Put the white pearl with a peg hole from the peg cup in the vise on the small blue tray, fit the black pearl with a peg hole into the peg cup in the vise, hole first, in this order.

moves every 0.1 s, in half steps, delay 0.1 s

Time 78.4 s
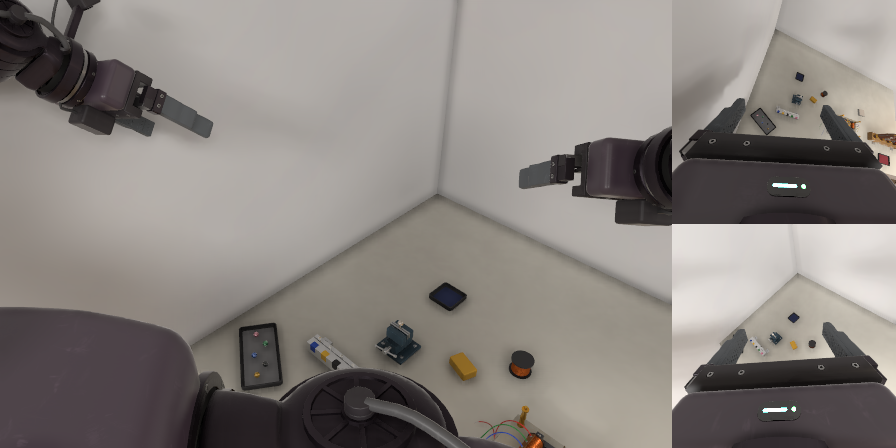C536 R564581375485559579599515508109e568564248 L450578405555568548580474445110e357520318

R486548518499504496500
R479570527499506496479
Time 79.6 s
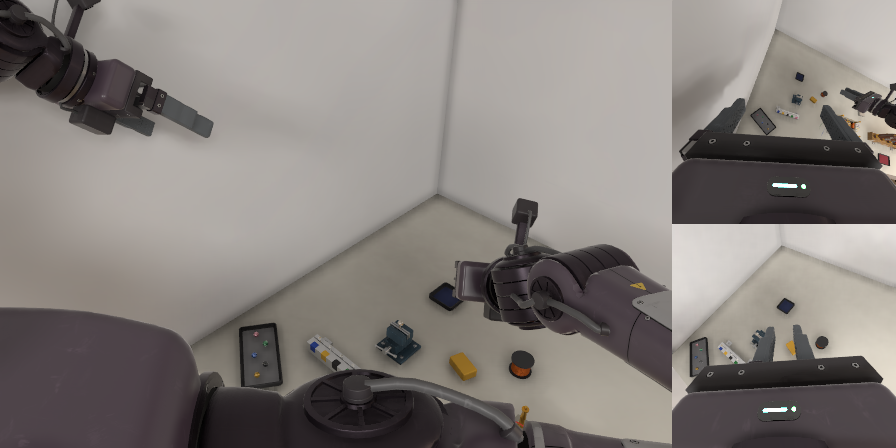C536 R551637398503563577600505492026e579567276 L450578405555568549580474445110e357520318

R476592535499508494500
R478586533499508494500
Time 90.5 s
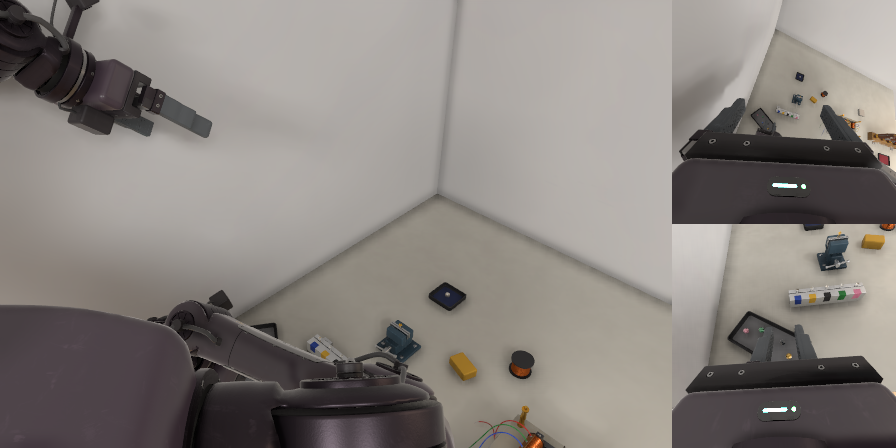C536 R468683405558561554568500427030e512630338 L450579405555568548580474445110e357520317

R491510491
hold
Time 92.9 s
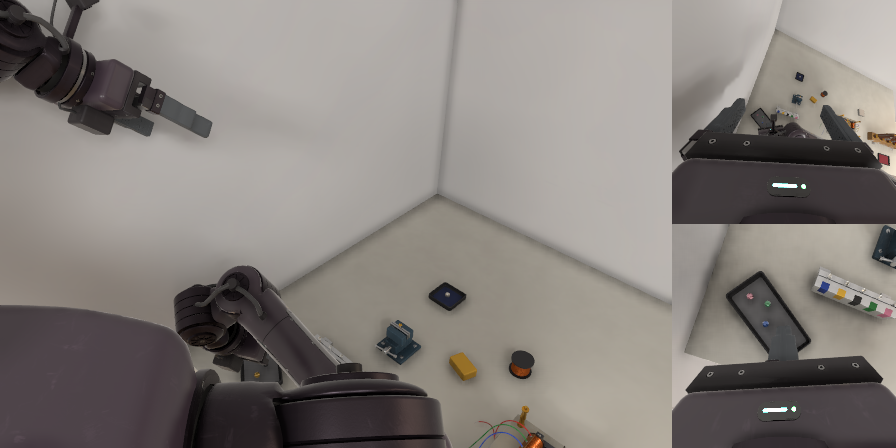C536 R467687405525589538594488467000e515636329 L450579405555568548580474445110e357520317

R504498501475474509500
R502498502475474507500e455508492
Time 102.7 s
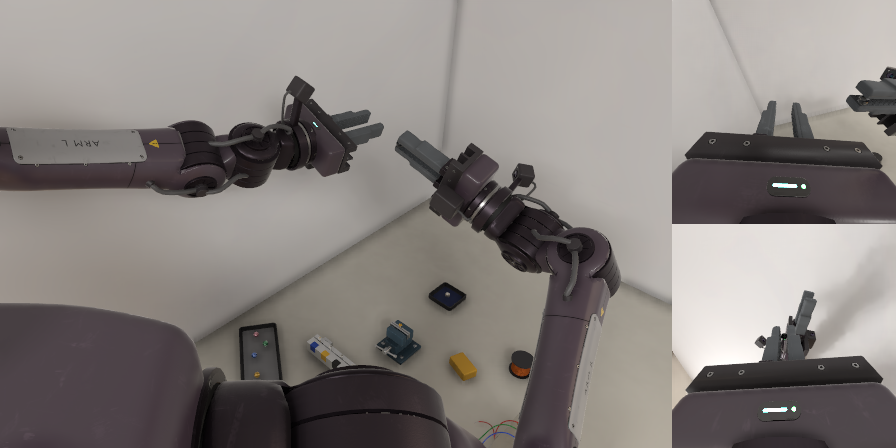C536 R521588420427461557485589542009e543634312 L513594441576510564559531425022e402560353

R479454497505502520500
R489474495503502510500
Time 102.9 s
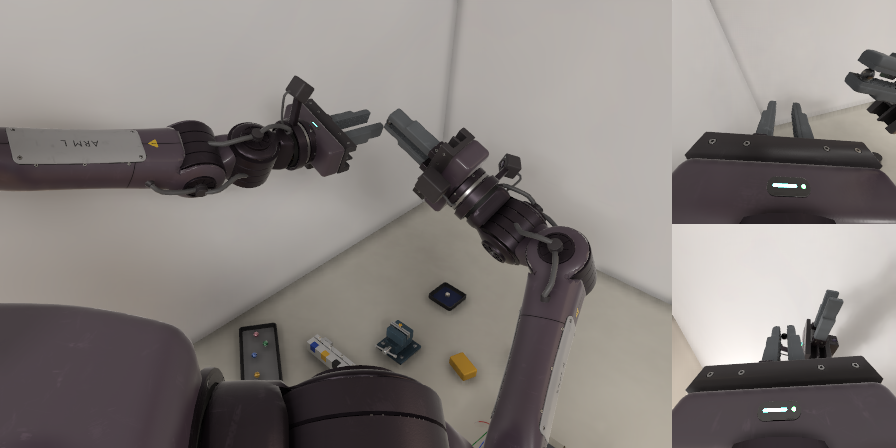C536 R517581420432452555476586545009e537637314 L513593441576510564559531425022e402560353

hold
hold
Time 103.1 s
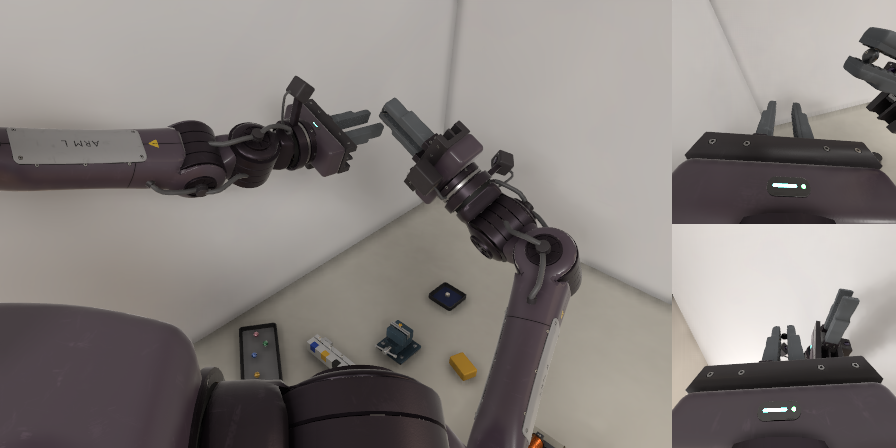C536 R516578420435449556473584546009e534638314 L513594441576510564559531425022e402561353

hold
hold
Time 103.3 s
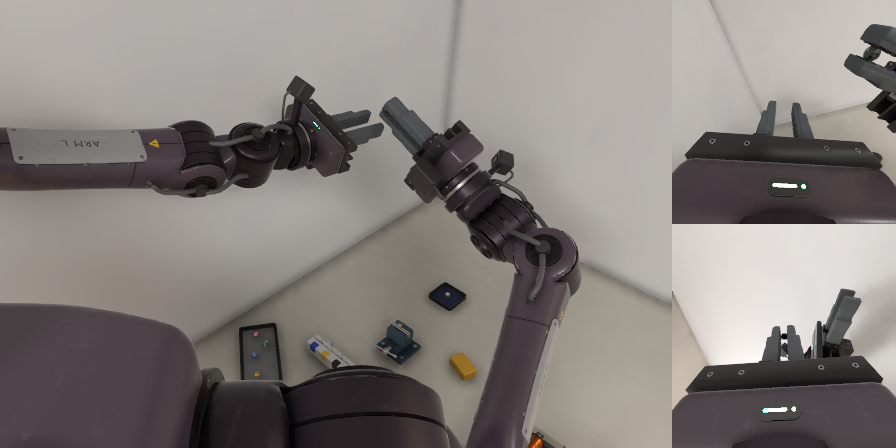C536 R517577420435448555472584546009e534638314 L514594441576510564559531425022e403561353

hold
R496498497
R492498497e493500509 L493496493
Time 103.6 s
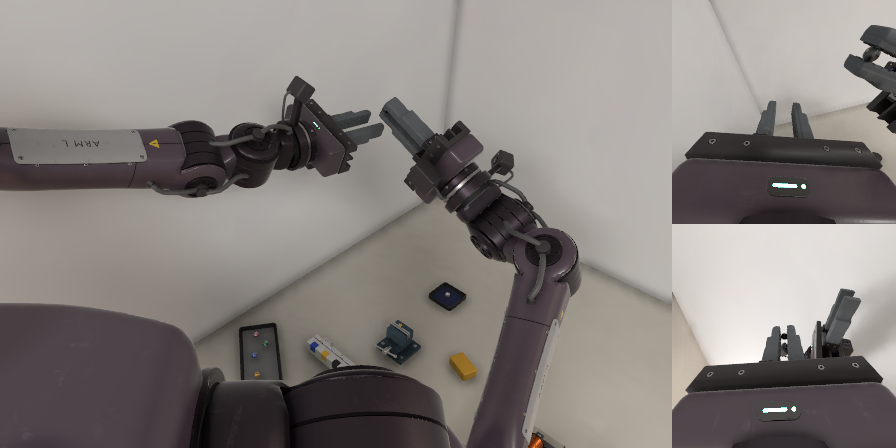C536 R516578420435448555473584546009e534638314 L513594441576510564559531425022e402561353

hold
hold
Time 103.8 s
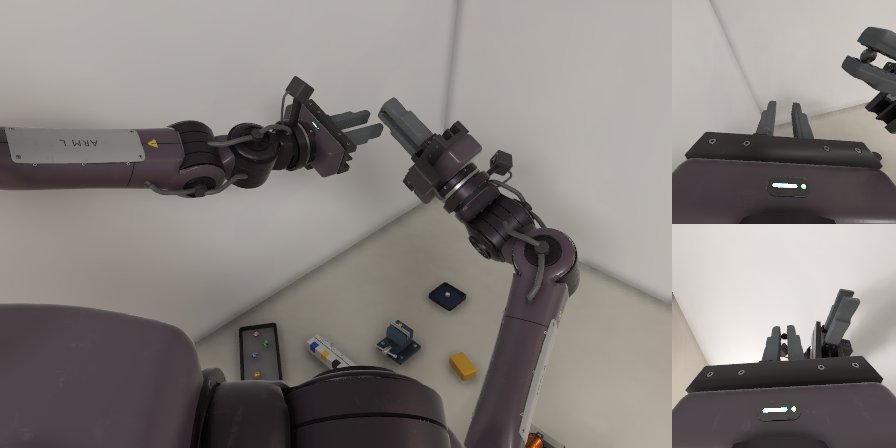C536 R516578420435448555472584546009e533638315 L513593441576510564559531425022e402560353

hold
hold
R518518500497498490500
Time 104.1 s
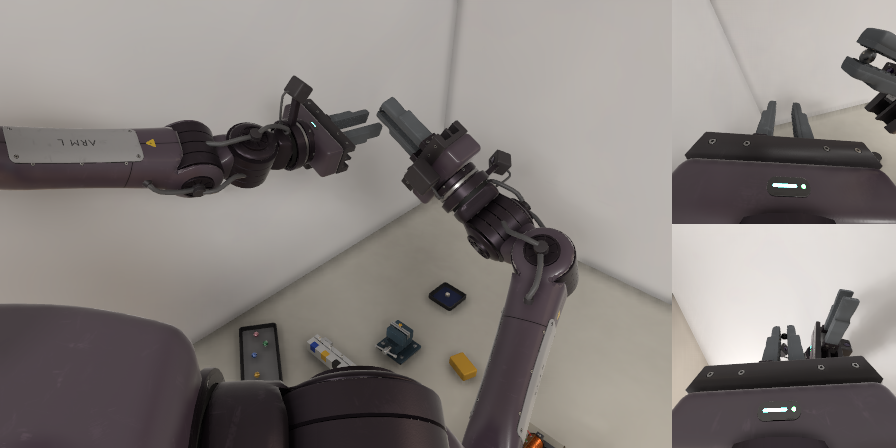C536 R516578420435448555473584546009e533638315 L513593441576510564559531425022e402560353

R536540501495498480500
R553556503494496473500
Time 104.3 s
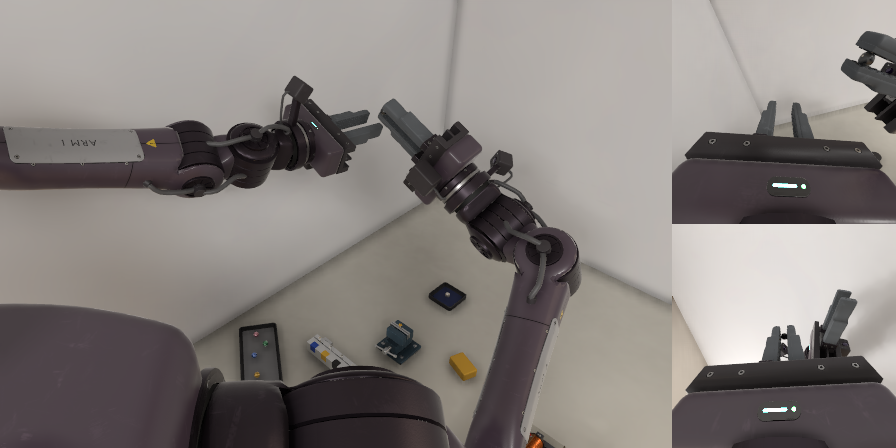C536 R517579420433451556475586545009e535637315 L513593441576510564559531425022e402560353

R563566506494496469500
R567570505493496465500
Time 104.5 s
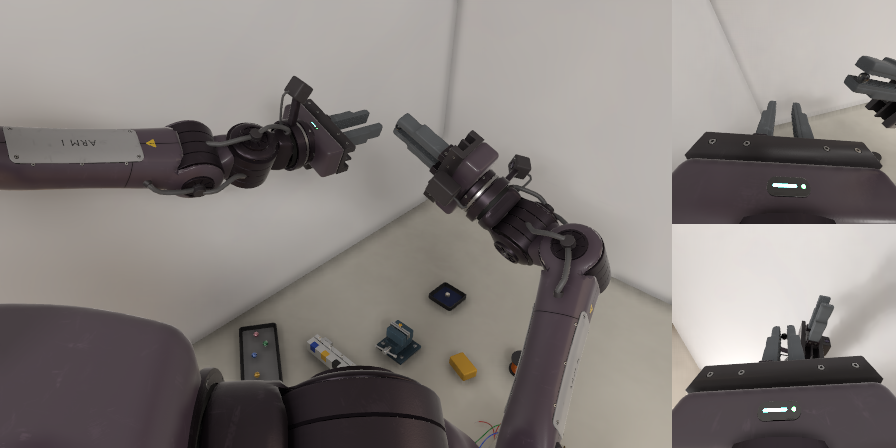C536 R523586421428459556483589543009e544633314 L513593441576510564559531425022e402560353

R559568504493494465500 L496496497
R543560502497492464500
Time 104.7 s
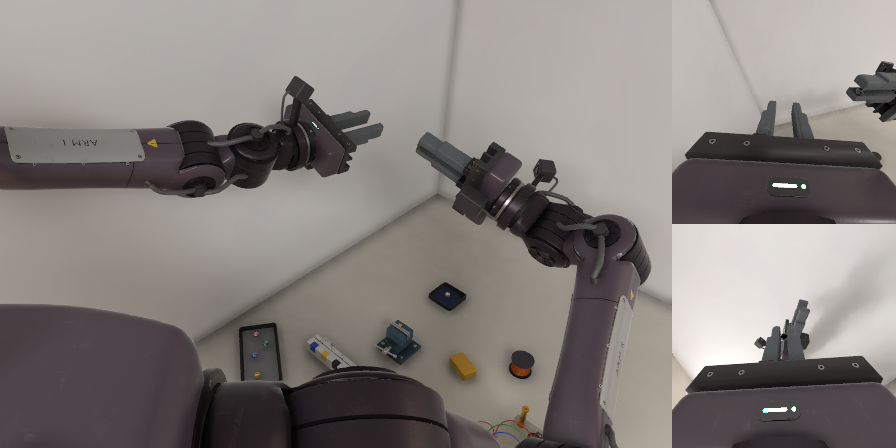C536 R533596422421473555497592540009e559619314 L513593441576510564559531425022e402560353

R528552500501490464500e555402521
R512544496503490465500e541412523
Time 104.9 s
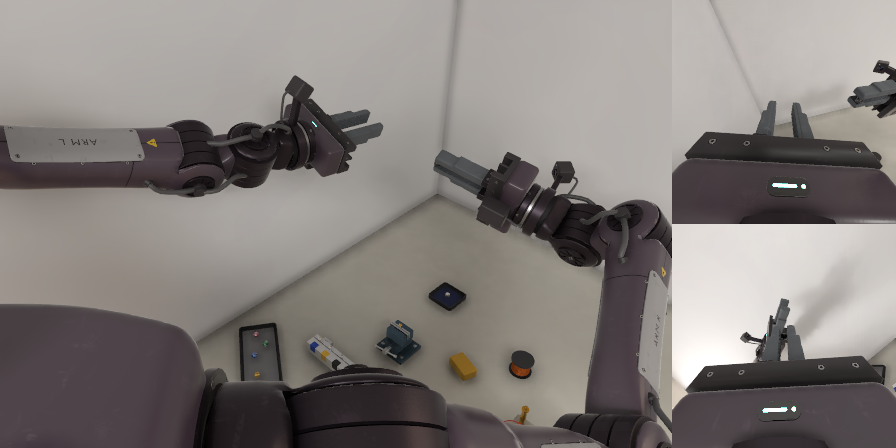C536 R536601422417481553505592540009e562614315 L513593441576510564559531425022e401560353

R501538492506488467500
R491536491508486467500 L497498496
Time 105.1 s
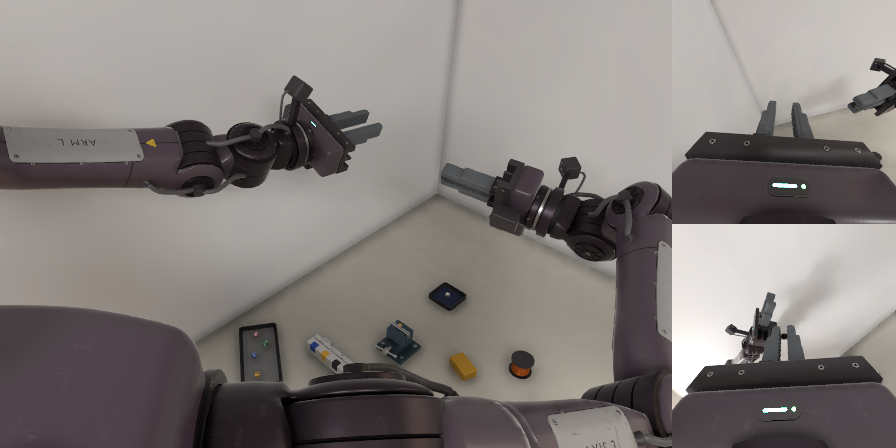C536 R538606423413492549515590541009e567605317 L513593441576510564559531425022e401560353

R489536491508486467500
R487536492508484467500
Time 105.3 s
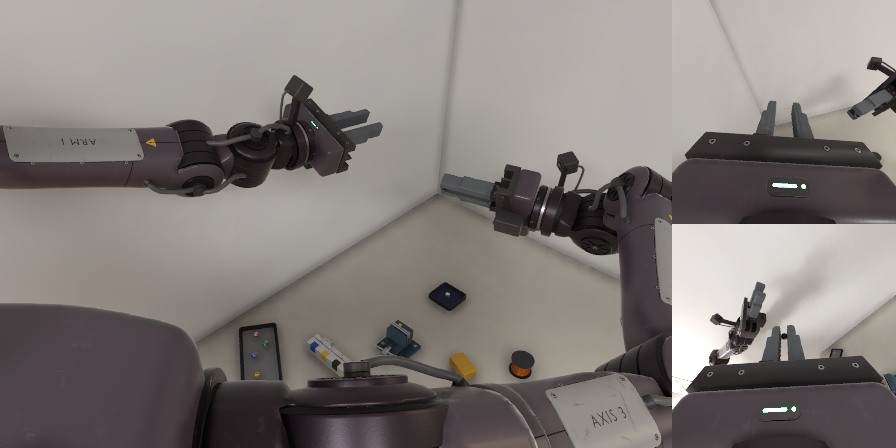C536 R538611422410504543526585546009e569594321 L513593441576510564559531425022e401560353

R487536490507484465500
R487536490507486465500
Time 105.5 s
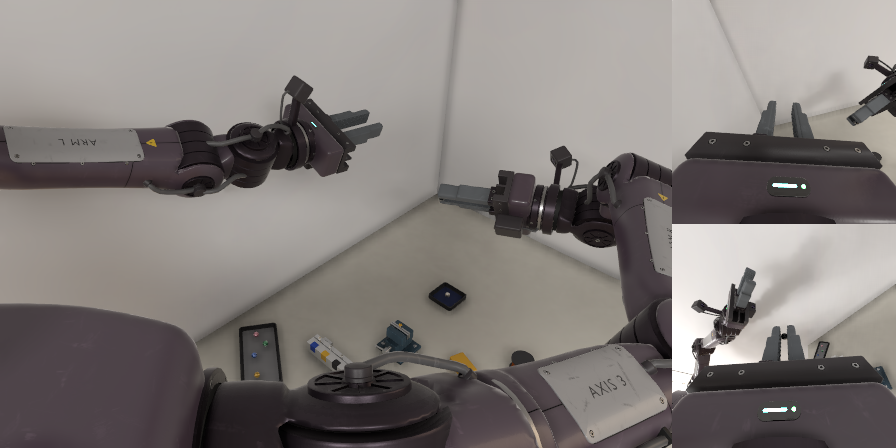C536 R538614422409511539531581550009e569590323 L513593441576510564559531425022e401560353

R487538490508486467500
R489538489508486467500
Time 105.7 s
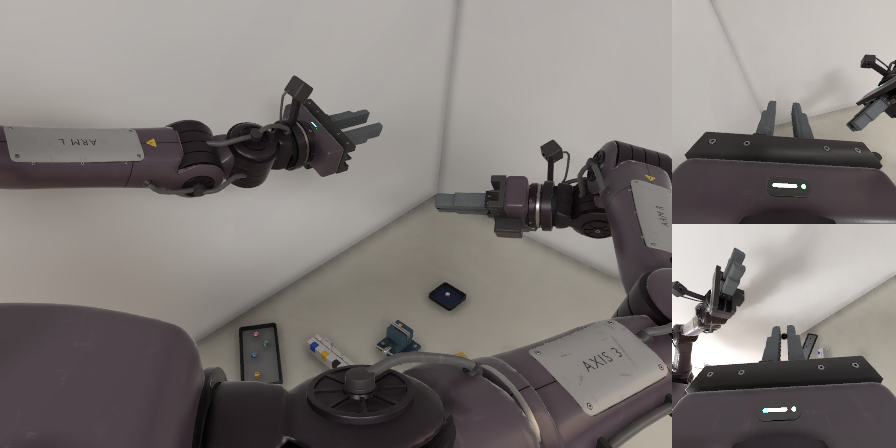C536 R537619422409522534539575554009e569585325 L513593441576510564559531425022e401560353

R489536491507484465500
R487536492508484467500
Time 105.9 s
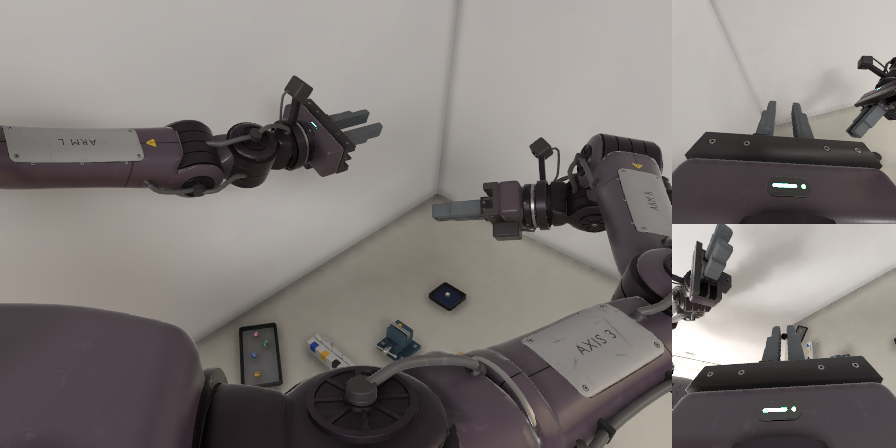C536 R536623421411533530545568559009e568582327 L513593441576510564559531425022e401560353

R487536492508486467500 L497498496
R487538492506486467500
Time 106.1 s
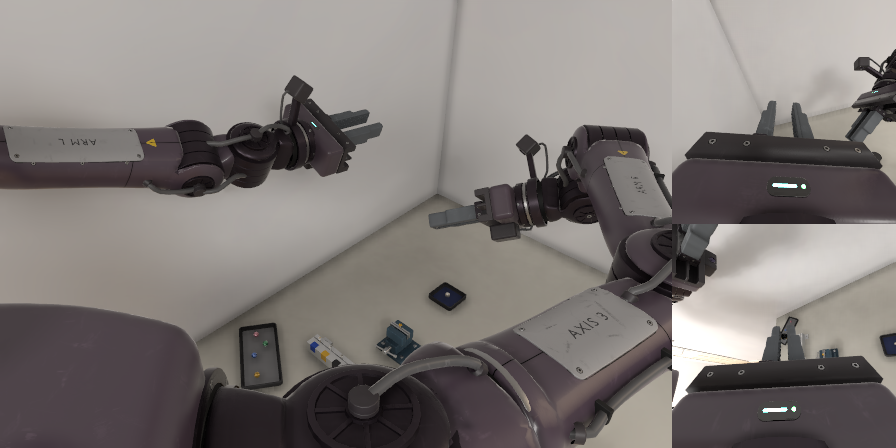C536 R535627421414543526549560564009e567579329 L513593441576510564559531425022e401560353

R487536492508484467500
R489536491508484467500
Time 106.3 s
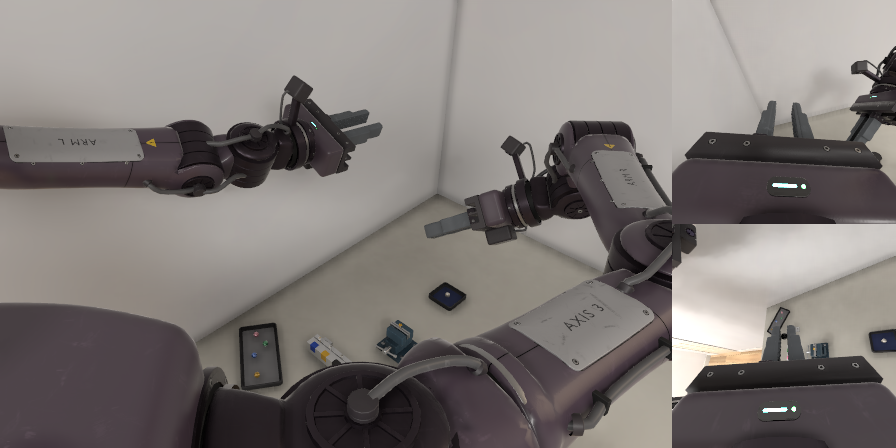C536 R534632420420556522553549569009e566576331 L513593441576510564559531425022e401560353

R489536491508486467500
R489536491508486467500
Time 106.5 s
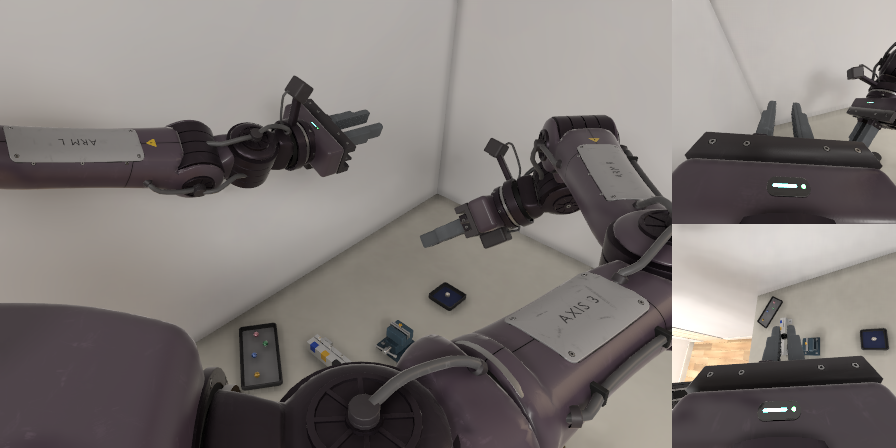C536 R533636420424562520554543573009e566575331 L513593441576510564559531425022e401560353

R491536493508486467500
R491536493508486467500
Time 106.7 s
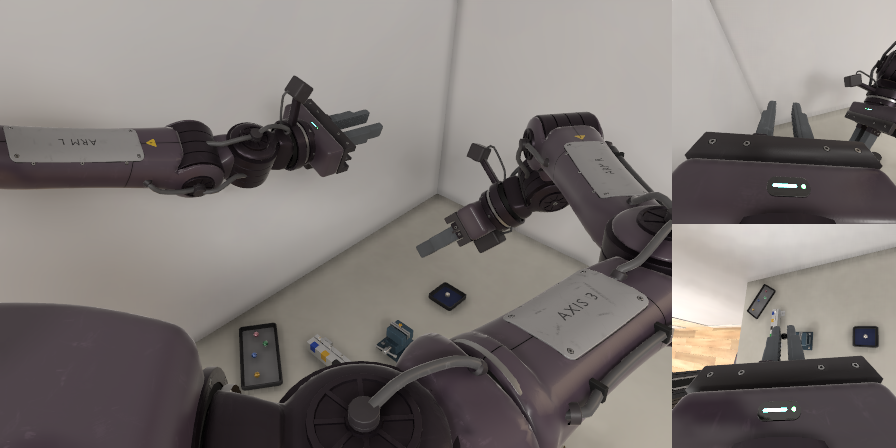C536 R533640419432571518555533577009e566575332 L513593441576510564559531425022e401560353

R491536493508484467500
R491534493510484466500
